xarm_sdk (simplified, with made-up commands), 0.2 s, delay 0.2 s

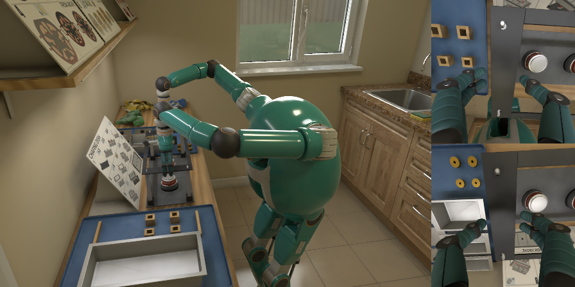R 381 -460 168, 3 1 -100, 24 97 2, 57, tips 0 -38 145, 12 37 146, -12 37 147. L 477 -95 169, 2 0 -100, -25 -97 0, 57, tips 0 38 145, 12 -37 147, -12 -37 147. Base. Camera 722 940 775, -36 -83 -43, -91 41 -1
right.set_servo_cartesian([380.9, -459.6, 168.4, 179.1, 1.3, 165.8])
right.set_gripper_position(386)
right.move_thumb(0.0, -37.8, 145.2)
right.move_index(11.5, 36.6, 146.4)
right.move_middle(-11.5, 36.5, 146.5)
left.set_servo_cartesian([477.3, -94.7, 168.8, 180.0, -1.0, -14.3])
left.set_gripper_position(385)
left.move_thumb(0.0, 37.5, 145.4)
left.move_index(11.5, -36.8, 146.8)
left.move_middle(-11.5, -36.6, 146.9)
base.move(0.0, 0.0, 0.0)

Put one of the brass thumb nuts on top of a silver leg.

right.set_servo_cartesian([372.9, -464.4, 220.5, 179.0, 1.4, 165.8])
right.set_gripper_position(388)
right.move_thumb(0.0, -37.5, 145.2)
right.move_index(11.5, 37.0, 146.4)
right.move_middle(-11.5, 36.9, 146.6)
left.set_servo_cartesian([474.6, -83.8, 216.6, 180.0, -1.0, -14.3])
left.set_gripper_position(388)
left.move_thumb(0.0, 37.8, 145.4)
left.move_index(11.5, -37.6, 146.8)
left.move_middle(-11.5, -37.0, 147.0)
